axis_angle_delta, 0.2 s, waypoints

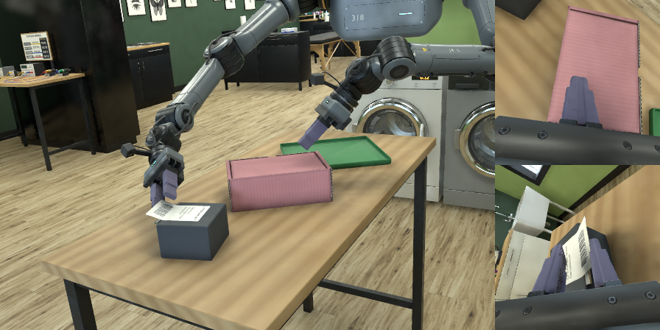R 762 -418 96, 85 38 -36, 3 -72 -70, 33. L 497 -164 146, 26 -66 -71, -93 -37 0, 0. Base. Camera 1614 71 460, -90 -31 -30, -30 95 -9

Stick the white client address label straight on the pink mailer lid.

right position: 0.0 -0.2 0.4; rotation: 0.43 -0.50 -0.76 0.1; gripper: 0.0
left position: 0.0 0.0 0.0; gripper: 0.0
base: 0.0 0.0 0.0
